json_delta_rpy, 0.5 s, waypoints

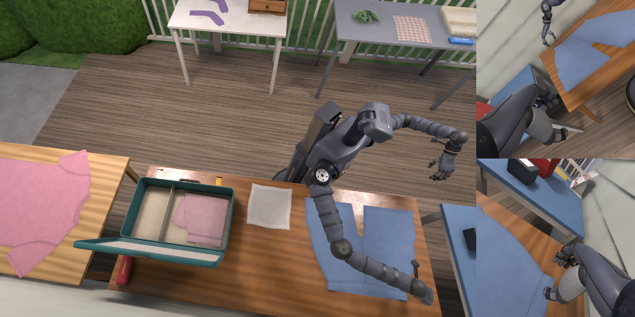R 727 -203 92, 0 0 -100, 82 57 0, 54, tips 15 13 124, 21 81 126, 4 81 125, -12 82 122, -27 84 109. L 441 343 202, 0 0 -100, -61 79 0, 53, tips 15 -13 124, 21 -81 126, 4 -81 125, -12 -82 122, -27 -84 109. Base. Camera 163 -819 1392, -35 30 -88, 65 76 0

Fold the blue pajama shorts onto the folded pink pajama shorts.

{"right": {"position": {"x": 2.0, "y": -2.8, "z": -14.2}, "grip": 0.55, "thumb": {"thumb_x": 0.2, "thumb_y": -0.2, "thumb_z": 0.0}, "index": {"index_x": 0.0, "index_y": 0.2, "index_z": 0.0}, "middle": {"middle_x": 0.0, "middle_y": -0.4, "middle_z": 0.3}, "ring": {"ring_x": 0.0, "ring_y": -0.2, "ring_z": 0.0}, "little": {"little_x": 0.2, "little_y": -0.4, "little_z": 0.0}}, "left": {"position": {"x": 48.8, "y": -74.8, "z": -49.3}, "rotation": {"roll": -0.1, "pitch": 0.0, "yaw": -34.3}, "grip": 0.56, "thumb": {"thumb_x": 0.2, "thumb_y": 0.2, "thumb_z": 0.0}, "index": {"index_x": 0.0, "index_y": 0.2, "index_z": 0.0}, "middle": {"middle_x": 0.0, "middle_y": -0.1, "middle_z": 0.0}, "ring": {"ring_x": 0.0, "ring_y": 0.2, "ring_z": 0.0}, "little": {"little_x": 0.0, "little_y": 0.3, "little_z": 0.0}}, "base": {"forward": 0.3, "left": 0.0, "turn_left": 0.0}}
